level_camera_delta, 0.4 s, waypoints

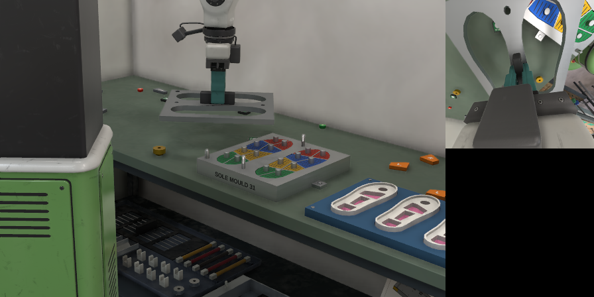R -4 414 1523, 0 100 1, -6 1 -100, 15. Base. Camera 531, 0 33 94, 100 -1 0

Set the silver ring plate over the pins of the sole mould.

R564497416500445499485 B500500500
